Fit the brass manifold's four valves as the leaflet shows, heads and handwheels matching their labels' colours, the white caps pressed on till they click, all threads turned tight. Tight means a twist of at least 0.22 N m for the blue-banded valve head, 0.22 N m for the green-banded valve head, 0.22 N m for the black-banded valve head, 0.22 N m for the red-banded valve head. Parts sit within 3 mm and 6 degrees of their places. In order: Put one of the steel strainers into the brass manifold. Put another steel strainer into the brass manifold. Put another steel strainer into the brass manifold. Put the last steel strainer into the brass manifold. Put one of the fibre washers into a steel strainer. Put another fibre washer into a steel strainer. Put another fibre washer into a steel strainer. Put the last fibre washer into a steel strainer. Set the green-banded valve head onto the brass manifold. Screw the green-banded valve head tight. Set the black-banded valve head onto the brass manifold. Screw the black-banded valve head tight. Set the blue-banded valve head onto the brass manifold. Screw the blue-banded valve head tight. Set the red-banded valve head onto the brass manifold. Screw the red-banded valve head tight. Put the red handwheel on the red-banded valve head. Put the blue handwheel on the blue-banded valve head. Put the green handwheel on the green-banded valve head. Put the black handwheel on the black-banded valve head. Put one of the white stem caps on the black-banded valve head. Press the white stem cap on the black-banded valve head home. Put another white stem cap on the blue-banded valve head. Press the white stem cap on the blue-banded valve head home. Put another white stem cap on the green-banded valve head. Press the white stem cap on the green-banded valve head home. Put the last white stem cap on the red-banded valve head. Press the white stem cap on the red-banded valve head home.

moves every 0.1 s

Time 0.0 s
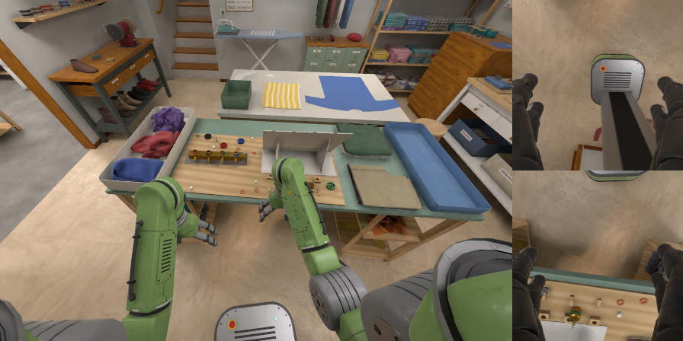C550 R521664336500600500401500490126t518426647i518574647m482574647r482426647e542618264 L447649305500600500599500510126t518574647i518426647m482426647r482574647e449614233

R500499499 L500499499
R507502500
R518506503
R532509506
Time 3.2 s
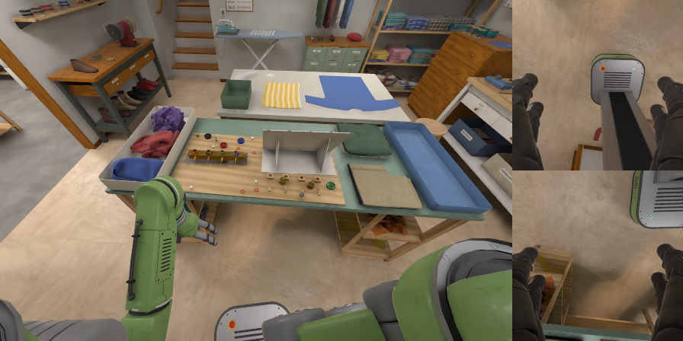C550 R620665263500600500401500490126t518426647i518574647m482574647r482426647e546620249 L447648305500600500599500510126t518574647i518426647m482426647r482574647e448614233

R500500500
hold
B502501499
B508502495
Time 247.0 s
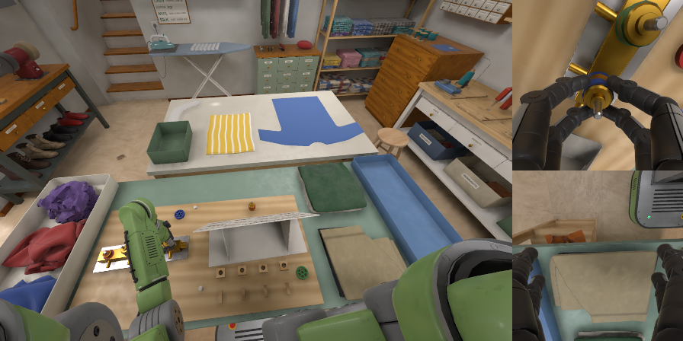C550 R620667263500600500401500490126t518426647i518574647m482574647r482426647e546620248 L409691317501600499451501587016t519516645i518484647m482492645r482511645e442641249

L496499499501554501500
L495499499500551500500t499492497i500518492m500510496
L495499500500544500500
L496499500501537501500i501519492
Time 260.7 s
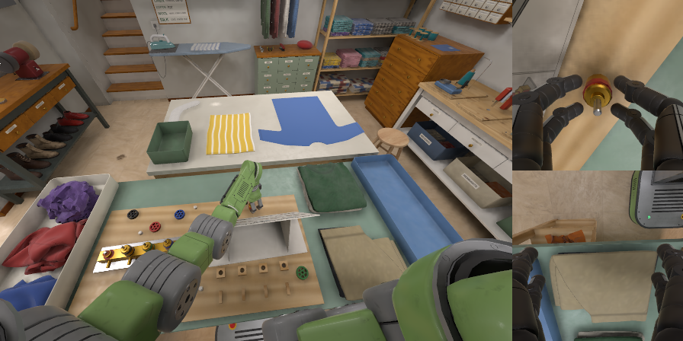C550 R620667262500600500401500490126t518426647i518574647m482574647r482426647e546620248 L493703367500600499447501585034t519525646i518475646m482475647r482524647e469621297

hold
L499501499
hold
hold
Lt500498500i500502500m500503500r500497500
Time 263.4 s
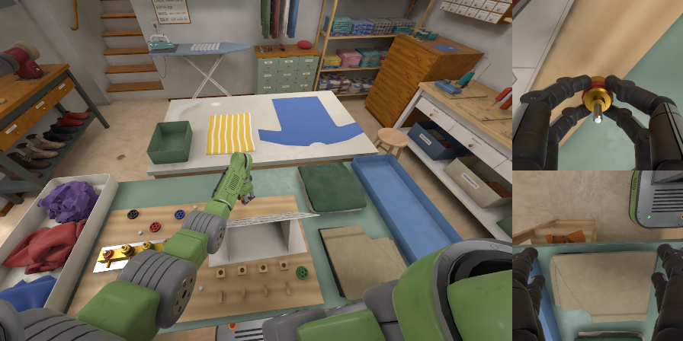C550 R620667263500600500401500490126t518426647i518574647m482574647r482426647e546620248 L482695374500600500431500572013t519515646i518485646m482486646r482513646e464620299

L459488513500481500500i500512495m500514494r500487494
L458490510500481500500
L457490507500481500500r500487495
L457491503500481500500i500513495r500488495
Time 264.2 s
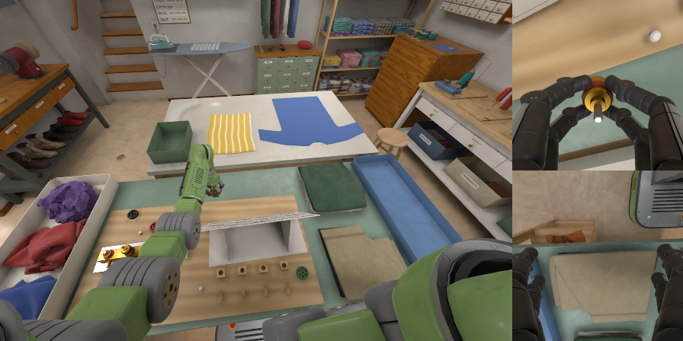C550 R620667262500600500401500490126t518426647i518574647m482574647r482426647e546620248 L445688377500600500402500522013t519515646i518486646m482487646r482512646e448620300

L458493489500481500500
L459494486500481500500
L459494484500481500500
L460495482499481500500
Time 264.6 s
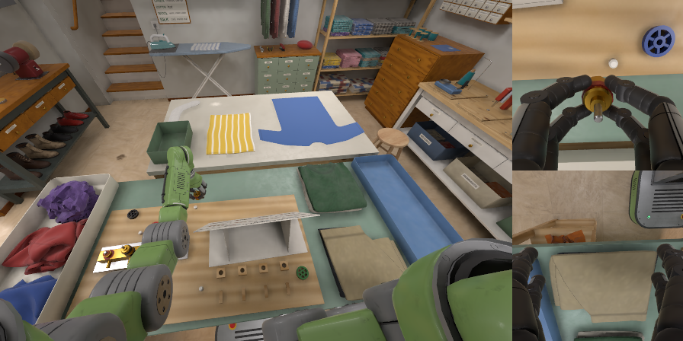C550 R620666262500600500401500490126t518426647i518574647m482574647r482426647e547620248 L427686371501600501400501493013t519515646i518486646m482487646r482512646e440624295

L461495480499481501500
L462495478500481501500
L463496477500481500500t499490496m500513495
L464496476499481500500
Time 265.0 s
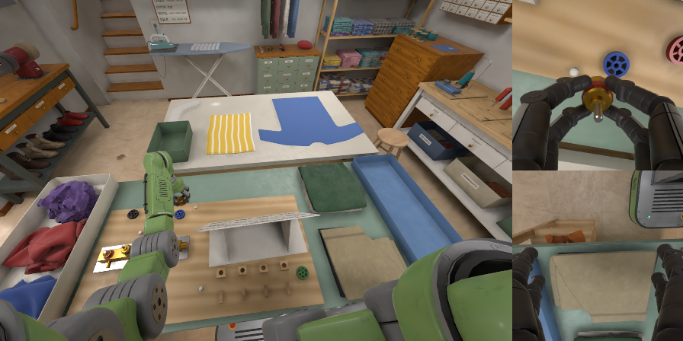C550 R620666262500600500401500490126t518426647i518574647m482574647r482426647e547620248 L410684361501600501407501464013t519515646i518486646m482487646r482512646e433628288

L464496474499481500500
L465496474500481500500
L466496473499481500500
L466496472499482501500
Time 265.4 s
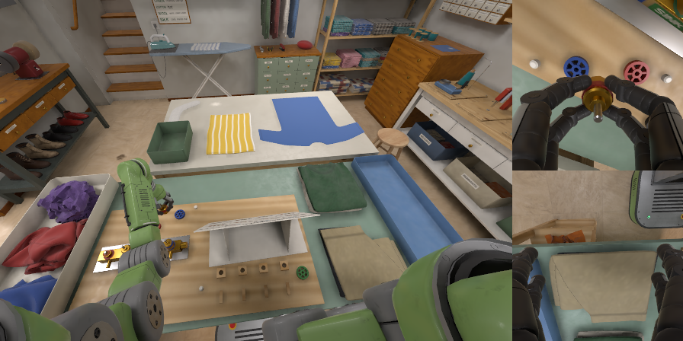C550 R620666263500600500401500490126t518426647i518574647m482574647r482426647e547620248 L395683350501600500421501439013t519515646i518486646m482487646r482512646e428630282

L467496471500482501500
L468497471500481500500
L467497470499481500500
L468497470499481500500
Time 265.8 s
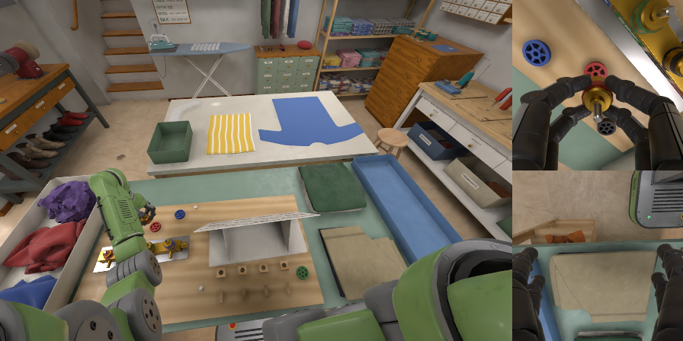C550 R620666263500600500401500490126t518426647i518574647m482574647r482426647e547620248 L380682338501600500441501419013t519515646i518486646m482487646r482512646e424632276

L468497470499481500500
L468497470500481500500
L468497470500481501500
L469498469499481501500
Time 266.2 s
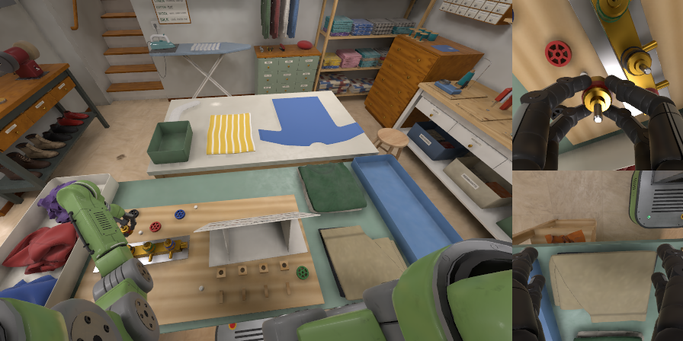C550 R621666263500600500401500490126t518426647i518574647m482574647r482426647e547620248 L366681325500600500467500406013t519515646i518486646m482487646r482512646e419633270

L469499470499481500500
L468499471500481500500
L467500471500481500500
L468501473500483501500
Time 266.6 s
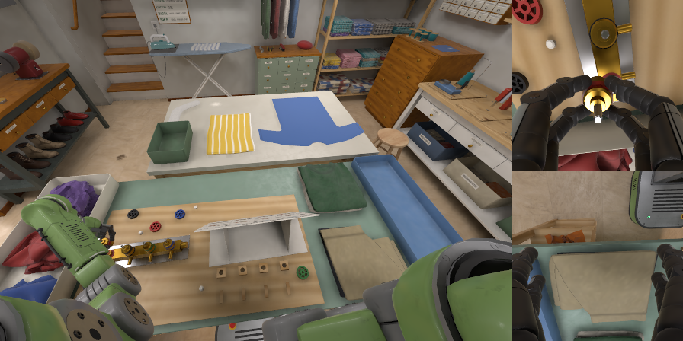C550 R621666263500600500401500490126t518426647i518574647m482574647r482426647e547620248 L352681312501600500496500400013t519515646i518486646m482487646r482512646e413632266

L474505479500488501500
L482507486500494500500m501512496r501489496
L491504493
L498500498500499501500
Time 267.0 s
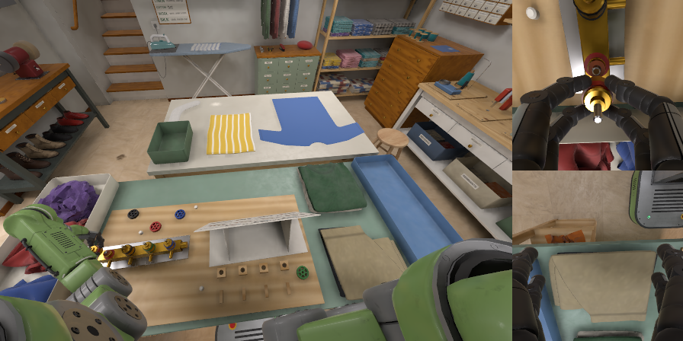C550 R621666263500600500401500490126t518426647i518574647m482574647r482426647e547620249 L345684307501600500504500400013t519515646i518486646m482487646r482513646e408631265

hold
hold
hold
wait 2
L502499499
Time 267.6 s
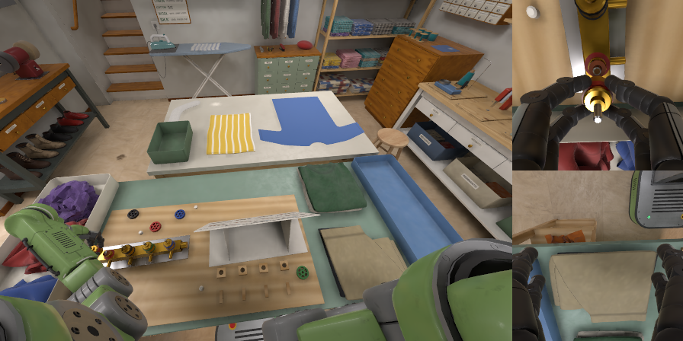C550 R621666263500600500401500490126t518426647i518574647m482574647r482426647e547620249 L345684307500600500505500400013t519515646i518486646m482487646r482513646e408631265

hold
hold
hold
L509500499
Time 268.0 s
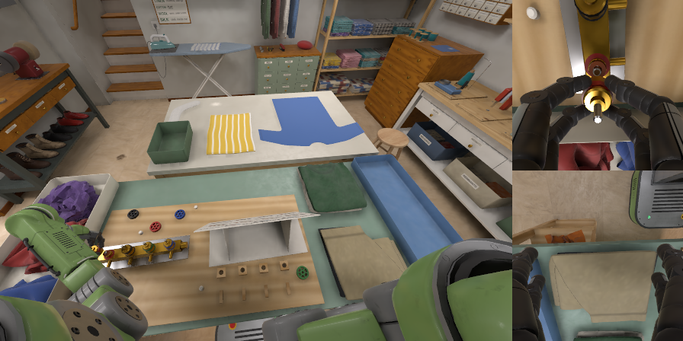C550 R621666263500600500401500490126t518426647i518574647m482574647r482426647e547620248 L346684307500600500505500400013t519515646i518486646m482487646r482513646e409631265

L515502500
L513505500
L508507499
L504509499
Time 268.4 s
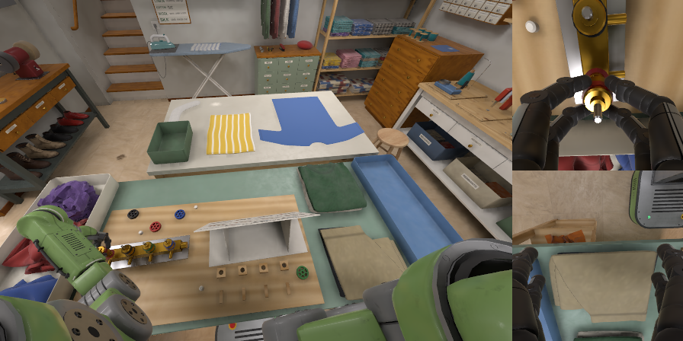C550 R620666263500600500401500490126t518426647i518574647m482574647r482426647e547620249 L350687308500600500505500400013t519515646i518486646m482487646r482513646e412634264

L501509499
L500508499
L501508499
L501504499
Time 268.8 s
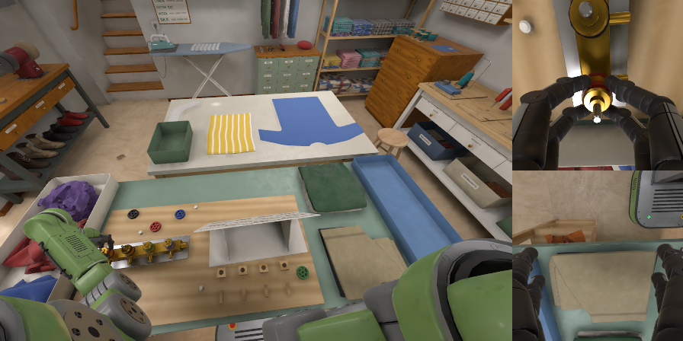C550 R621666263500600500401500490126t518426647i518574647m482574647r482426647e547620248 L350691308500600500504500400013t519514646i518485646m482487646r482512646e413635263

hold
hold
hold
L501500499500524500500t499489495i501514494m501514494
L501500499500549500500i501515494m501514494r501488495
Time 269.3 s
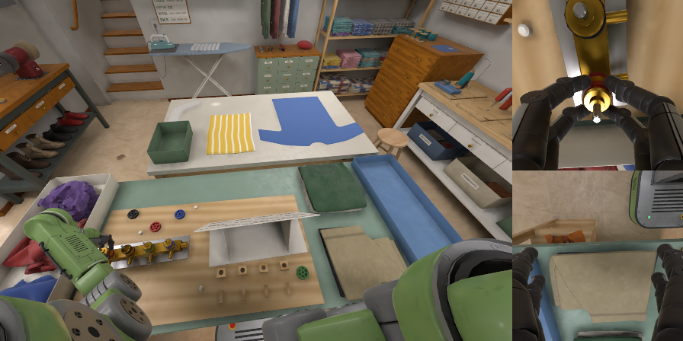C550 R620666263500600500401500490126t518426647i518574647m482574647r482426647e547620248 L350691308500600500490500400013t519514646i518485646m482487646r482512646e413635263

L501500498500557500500i501515494m501514494r501488495
L501500498500557500500m501514494r501488495
L501500498500558500500m501514494r501488495
L501500498500558500500m501514494r501488495
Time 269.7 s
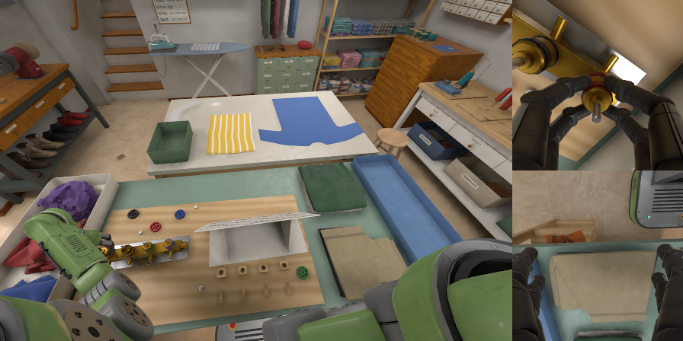C550 R621666263500600500401500490126t518426647i518574647m482574647r482426647e547620248 L350691308500600500418500443012t519514646i518485646m482487646r482512646e413634263

L501500498500557500500
L501500498500557500500e501501500
L501500498500558501500
L501500497500558501500
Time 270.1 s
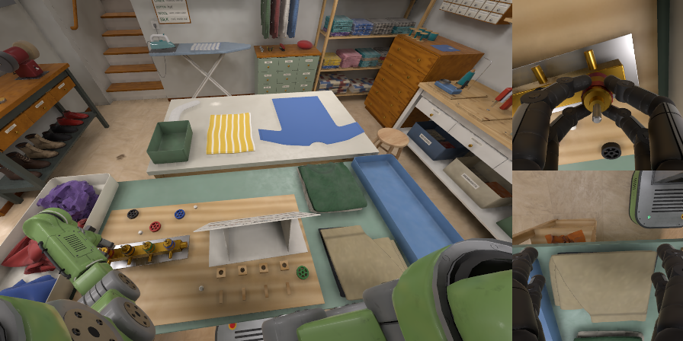C550 R620666263500600500401500490126t518426647i518574647m482574647r482426647e547620248 L350690308500600500404500526012t519514646i518486646m482487646r482512646e413633263

L500500497499557500500
L500500498499557500500
L500500498500558500500
L500500497501558500500
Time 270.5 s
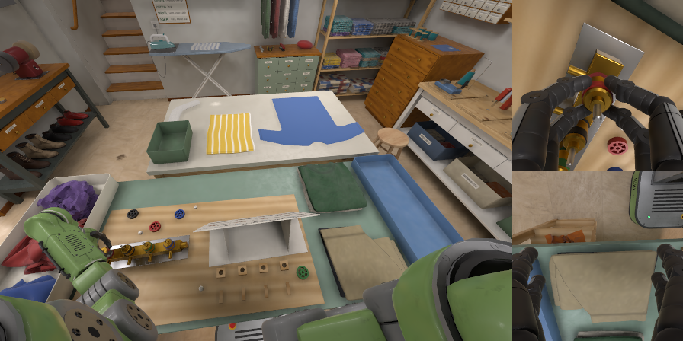C550 R620666263500600500401500490126t518426647i518574647m482574647r482426647e547620248 L350691308500600500458500591012t519514646i518486646m482487646r482512646e413631263

L500500498500557500500
L500500498500557501500
L500500498500558500500
L500500498500558500500
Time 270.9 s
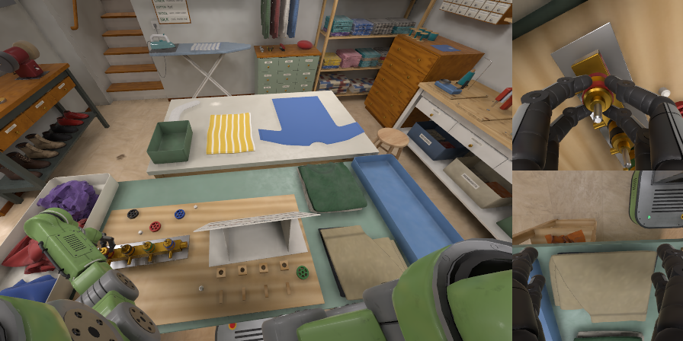C550 R620666263500600500401500490126t518426647i518574647m482574647r482426647e547620248 L350691308500600500542500591012t519515646i518486645m482487646r482513646e413630263

L500500498500557500500
L500500498500553500500
L500500498500533500500i501514494m501513495r501487495
L500500498500512500500
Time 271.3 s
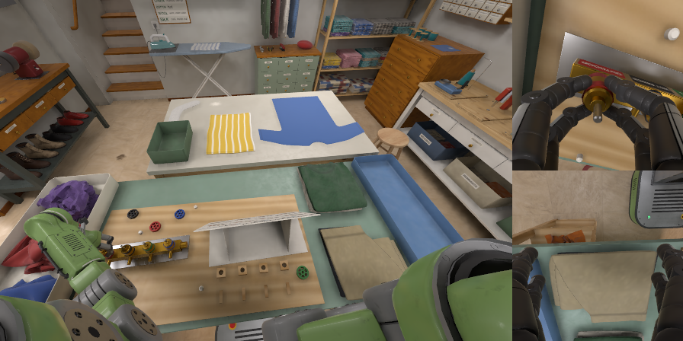C550 R620666263500600500401500490126t518426647i518574647m482574647r482426647e547620248 L350691308500600500591500541012t519515646i518486645m482487646r482513646e413629263

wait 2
Lt499491497i501511496m501510497r501490497
L500500499500499500500t500497499i500504499m500503499r500497499
Lt500501500i500499500m500499500r500501500
L500500499500499500500t500501500i500499500
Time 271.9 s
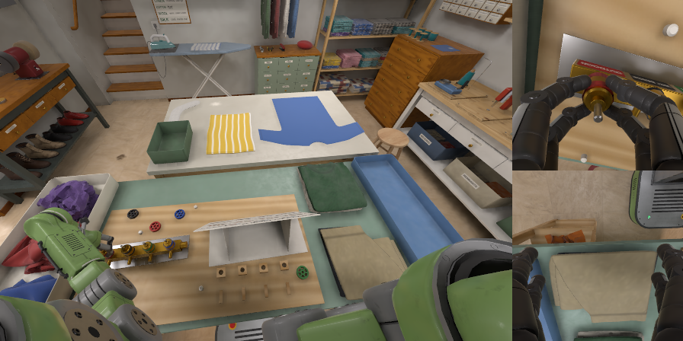C550 R620666263500600500401500490126t518426647i518574647m482574647r482426647e547620249 L350691308500600500592500539015t519516646i518485646m482486646r482514646e413628263

L500500499500498500500t500501500i500498500m500498500r500501500
L500500499500494500500t500502500i500498500m500498500r500502500
L500500499500475500500t500505500i500494500m500492500r500508500
L500499499500453500500t499508500i500491500m500489500r500511500
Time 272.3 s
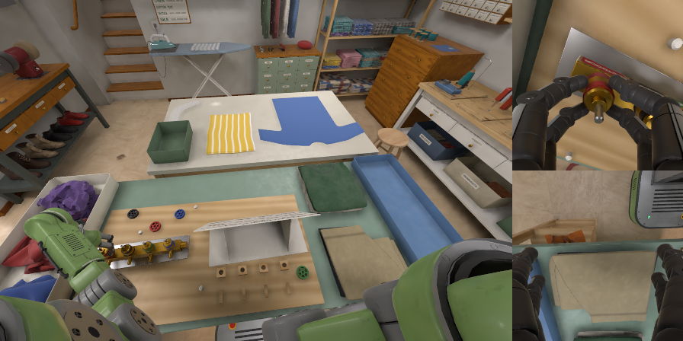C550 R620666263500600500401500490126t518426647i518574647m482574647r482426647e547620249 L350691308501600500579500562024t519520646i518481646m482481646r482519646e413629263

L500499499500443501500t499507500m500492500r500511500
L501499499500441501500t499503500i500496500m500496500r500505500
L501498499500441500500r500501500
L501498499500442500500t500499500r500498500
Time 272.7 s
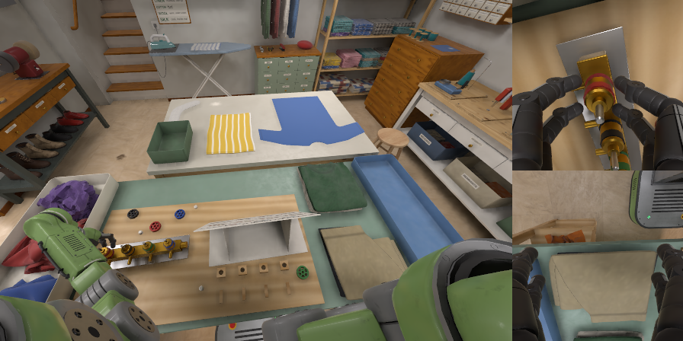C550 R620666263500600500401500490126t518426647i518574647m482574647r482426647e547620249 L350690308500600500501500600034t518525646i518475646m482475646r482526646e413630263

L500499499500442500500
L501499500500442500500r500499500
L501498500500441501500
L501499499500441501500
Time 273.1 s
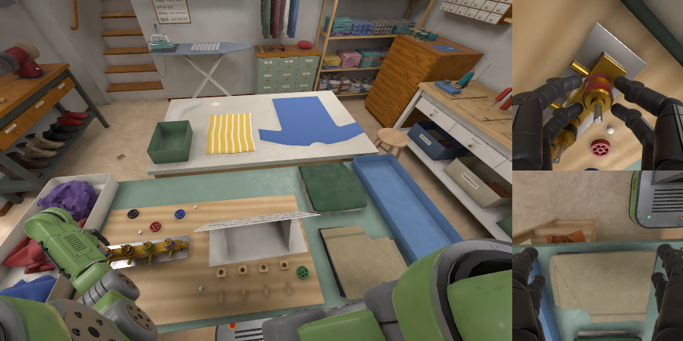C550 R621666263500600500401500490126t518426647i518574647m482574647r482426647e547620249 L350690308500600500423500564034t518525646i518475646m482475646r482524646e413632263

L500499499500441500500
L500498499500441500500
L501499499500442500500
L501499499500442500500
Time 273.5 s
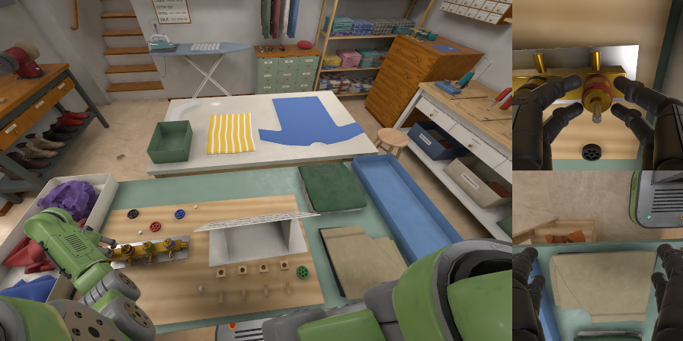C550 R621666263500600500401500490126t518426647i518574647m482574647r482426647e547620249 L350690308500600500402500481034t518525646i518475646m482475646r482524646e413633263

L501499499500441500500
L500499499500441500500
L500498499500442500500
L500498499500442500500
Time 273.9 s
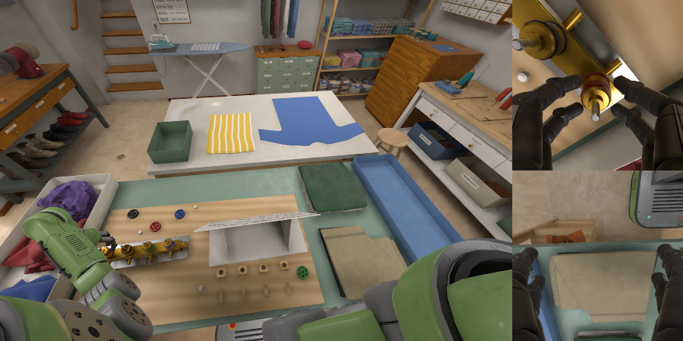C550 R621666263500600500401500490126t518426647i518574647m482574647r482426647e547620249 L350690308500600500453500412034t518525646i518475646m482475646r482524646e413634264

L501499499500441500500
L501499500500441501500
L501499500500441501500
L501499499501441500500
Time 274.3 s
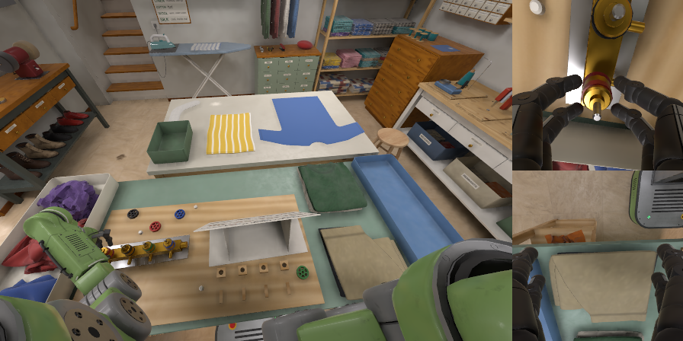C550 R621666263500600500401500490126t518426647i518574647m482574647r482426647e547620249 L350690308500600499539499408034t518525646i518475646m482475646r482524646e413635264

L501498499501442500500
L500498499500442500500
L500499499500441500500
L501499499500445500500
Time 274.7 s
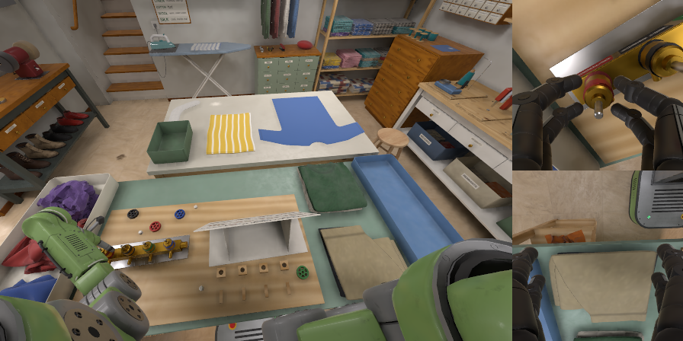C550 R621666263500600500401500490126t518426647i518574647m482574647r482426647e547620249 L350690308500600500596500472034t518525646i518475646m482475646r482524646e412635264

L501499499500466500500
hold
L501499499500498500500
hold
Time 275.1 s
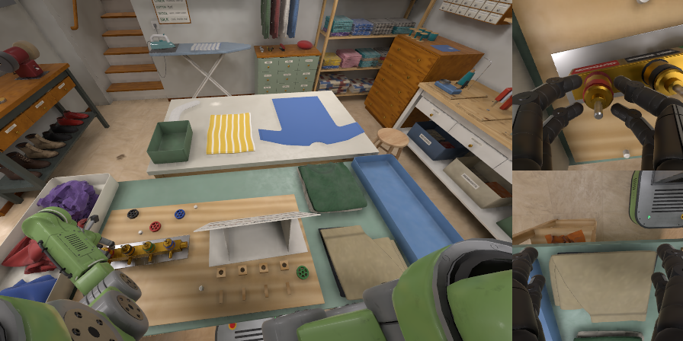C550 R621666263500600500401500490126t518426647i518574647m482574647r482426647e547620249 L350690308501600500600499492034t518525646i518475646m482475646r482524646e412635264

hold
Lt500497500i500502500m500502500r500498500
Lt500495500i500504500m500505500r500495500
L501499499500501501500
Lt500495500i500504500m500505500r500495500
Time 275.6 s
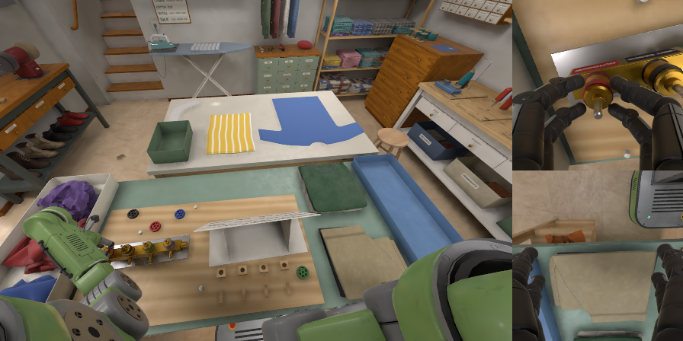C550 R621666263500600500401500490126t518426647i518574647m482574647r482426647e547620249 L350690308500600499600500491026t518520646i518478646m482479646r482520646e413635264

L500499499501501500500t500495500i500504500m500505500r500495500
Lt500495500m500505500r500495500
L501499499500501500500t501500500i500504501m500505500r500495500
Li500504500m500505500r500495500
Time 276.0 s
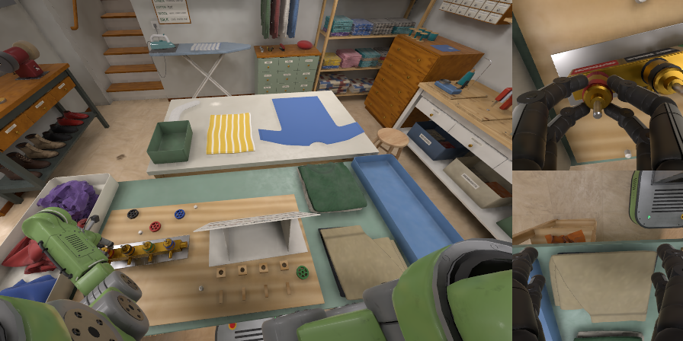C550 R620666263500600500401500490126t518426647i518574647m482574647r482426647e547620249 L350689308500600500599500490020t519518647i518482647m482484647r482515647e412635264

L500500499i500504500m500500499r500495500
L500500499500504500500t500496499i500504499m500504499r500496499
L501499499500525500500t499491497i500509496m500510496r500490495
L501499499500547500500t499487496i500515494m500516494r500484493
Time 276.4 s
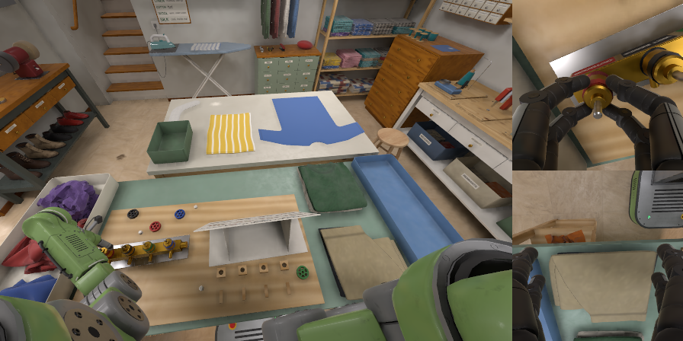C550 R621666263500600500401500490126t518426647i518574647m482574647r482426647e547620249 L350690308500600500593500464015t519515646i518484646m482487646r482513646e413635264

L501499499500557500500t499490496m500513494r500486493
L501499499500558500500t499490496i500516494m500514494r500486494
L501499499500559500500
L501499499500559500500
